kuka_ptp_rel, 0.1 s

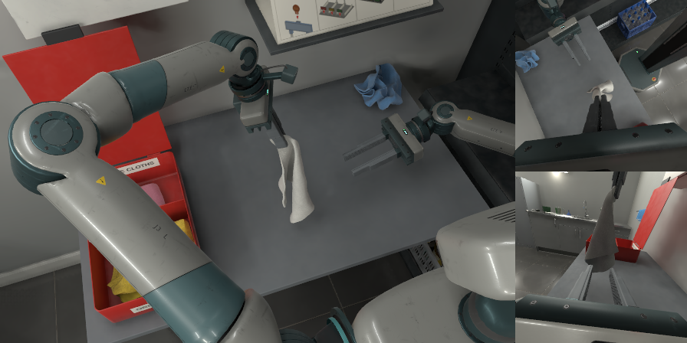R joints 44 50 -60 99 -44 52 -83, 545 -102 191, -6 97 -25, 100 6 0, 40. L joints 124 32 -119 106 -50 63 -53, 546 91 375, -11 -29 -95, -94 35 0, 3. Torso joints 744. Base. Camera 2 270 1126, 54 -12 -83, -30 -95 -6

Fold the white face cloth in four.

R: PTP_REL {A1 0.15, A2 -0.43, A3 0.02, A4 -0.36, A5 0.19, A6 0.71, A7 -0.20}
R: GRIP(37.4)
L: PTP_REL {A1 -0.58, A2 -0.25, A3 0.54, A4 -0.79, A5 0.30, A6 1.29, A7 -3.15}
L: GRIP(0.0)
